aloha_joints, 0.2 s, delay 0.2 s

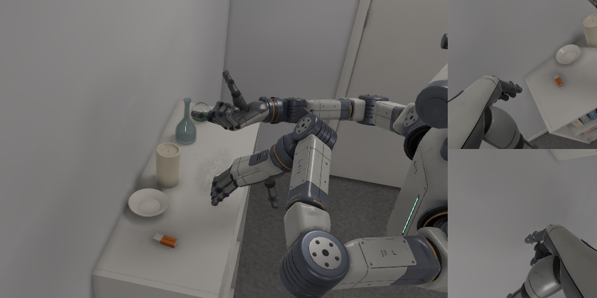R joints 28 61 -30 117 4 -9 -97, 547 -185 364, 72 18 67, 46 60 -65, 72, tips 15 -12 123, 16 105 124, 6 44 74, -10 40 66, -21 39 60. L joints 100 32 -79 120 68 -98 84, 420 39 273, 0 0 -100, -100 0 0, 96, tips 15 12 123, 21 -106 124, 4 -106 125, -13 -107 122, -28 -104 102. Torso joints 824. Camera 381 816 987, 10 -79 -61, -98 -19 8
[1.737, 0.551, -1.374, 2.086, 1.184, -1.710, 1.468, 1.00, 0.015, 0.012, 0.123, 0.021, -0.106, 0.124, 0.004, -0.106, 0.125, -0.013, -0.107, 0.122, -0.028, -0.104, 0.102, 0.490, 1.071, -0.523, 2.046, 0.078, -0.164, -1.691, 0.75, 0.015, -0.012, 0.123, 0.016, 0.105, 0.124, 0.006, 0.044, 0.074, -0.010, 0.040, 0.066, -0.021, 0.039, 0.060, 0.824]

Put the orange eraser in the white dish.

[1.739, 0.551, -1.372, 2.085, 1.187, -1.711, 1.466, 1.00, 0.015, 0.012, 0.123, 0.021, -0.106, 0.124, 0.004, -0.106, 0.125, -0.013, -0.107, 0.122, -0.028, -0.104, 0.102, 0.617, 0.961, -0.613, 1.996, 0.596, -0.580, -1.373, 0.75, 0.015, -0.012, 0.123, 0.016, 0.106, 0.124, 0.006, 0.043, 0.075, -0.010, 0.040, 0.066, -0.021, 0.039, 0.059, 0.823]
